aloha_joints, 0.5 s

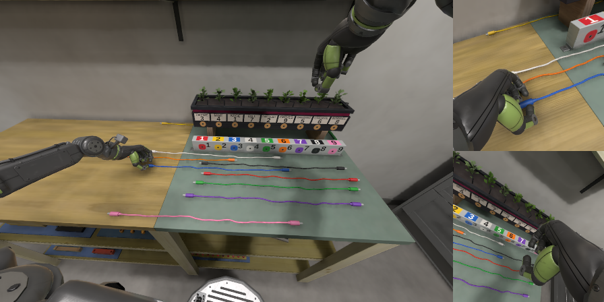R joints 121 32 -80 91 85 -97 58, 498 -118 369, 0 0 -100, 100 0 0, 8, tips 17 30 106, 18 64 107, 6 44 74, -10 40 66, -22 39 60. L joints 58 84 -73 93 102 -39 18, 472 430 15, -2 -44 -90, -98 -16 10, 8, tips 17 -30 106, 18 -64 107, 7 -43 74, -10 -40 66, -21 -39 59. Torso joints 390. Base. Camera 103 18 505, 72 14 -68, 20 -98 0
[1.018, 1.475, -1.268, 1.620, 1.786, -0.677, 0.315, 0.09, 0.017, -0.030, 0.106, 0.018, -0.064, 0.107, 0.007, -0.043, 0.074, -0.010, -0.040, 0.066, -0.021, -0.039, 0.059, 2.116, 0.564, -1.396, 1.592, 1.489, -1.693, 1.017, 0.09, 0.017, 0.030, 0.106, 0.018, 0.064, 0.107, 0.006, 0.044, 0.074, -0.010, 0.040, 0.066, -0.022, 0.039, 0.060, 0.390, 0.000, 0.000, 0.000]

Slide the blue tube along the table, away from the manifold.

[0.974, 1.432, -1.287, 1.579, 1.783, -0.617, 0.295, 0.09, 0.017, -0.030, 0.106, 0.017, -0.064, 0.107, 0.007, -0.043, 0.074, -0.010, -0.040, 0.067, -0.021, -0.039, 0.060, 2.114, 0.559, -1.398, 1.588, 1.487, -1.692, 1.017, 0.09, 0.017, 0.029, 0.107, 0.017, 0.064, 0.107, 0.006, 0.044, 0.075, -0.010, 0.041, 0.066, -0.021, 0.039, 0.060, 0.390, 0.000, 0.000, 0.000]
